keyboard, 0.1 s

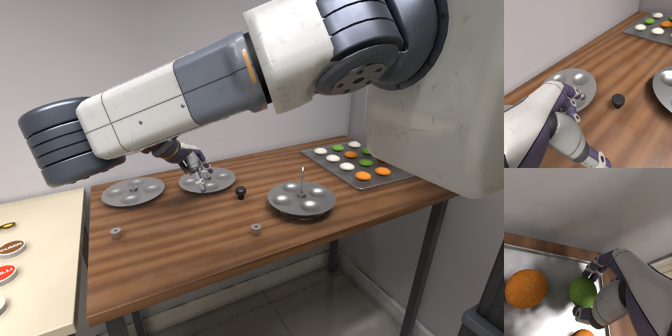R 516 447 995, -1 100 0, 100 1 -7, 46, tips 15 16 124, 24 77 126, 6 78 125, -10 41 61, -21 40 55. L -140 381 773, 45 89 -2, -4 0 -100, 72, tips 15 12 123, 15 -106 124, 6 -43 74, -10 -41 66, -21 -39 59. Base. Camera 484, -1 42 91, 100 3 0

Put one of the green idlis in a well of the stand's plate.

R> a17 r14 s7 q3 x15
